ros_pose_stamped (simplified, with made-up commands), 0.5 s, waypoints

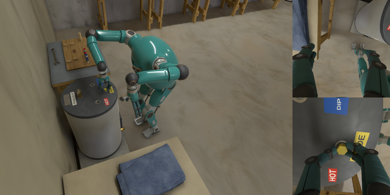R 442 -16 815, 1 0 -100, -100 2 -1, 17, tips 0 -17 144, 12 18 145, -12 16 145. L 424 428 1029, 0 0 -100, 0 -100 0, 126, tips 0 75 145, 12 -74 147, -12 -74 147. Base. Camera 813 1166 2001, -38 -57 -73, -85 52 3
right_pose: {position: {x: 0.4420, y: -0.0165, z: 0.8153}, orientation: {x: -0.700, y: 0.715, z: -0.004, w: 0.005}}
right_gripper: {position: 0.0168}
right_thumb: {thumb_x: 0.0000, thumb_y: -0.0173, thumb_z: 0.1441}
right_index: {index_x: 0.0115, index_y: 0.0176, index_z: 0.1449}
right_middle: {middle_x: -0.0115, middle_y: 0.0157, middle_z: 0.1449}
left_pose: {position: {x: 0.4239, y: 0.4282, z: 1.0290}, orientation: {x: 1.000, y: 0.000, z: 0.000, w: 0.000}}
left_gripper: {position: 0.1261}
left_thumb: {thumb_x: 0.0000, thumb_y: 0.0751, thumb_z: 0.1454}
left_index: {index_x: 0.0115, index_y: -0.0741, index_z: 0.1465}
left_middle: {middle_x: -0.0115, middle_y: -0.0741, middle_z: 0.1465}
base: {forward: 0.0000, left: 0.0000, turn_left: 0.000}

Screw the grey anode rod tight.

right_pose: {position: {x: 0.4399, y: -0.0187, z: 0.8145}, orientation: {x: -0.187, y: 0.982, z: -0.001, w: 0.006}}
right_gripper: {position: 0.0010}
right_thumb: {thumb_x: 0.0000, thumb_y: -0.0037, thumb_z: 0.1387}
right_index: {index_x: 0.0115, index_y: 0.0088, index_z: 0.1431}
right_middle: {middle_x: -0.0115, middle_y: 0.0073, middle_z: 0.1429}
left_pose: {position: {x: 0.4238, y: 0.4278, z: 1.0294}, orientation: {x: 1.000, y: 0.000, z: 0.000, w: 0.000}}
base: {forward: -0.0002, left: 0.0000, turn_left: 0.000}
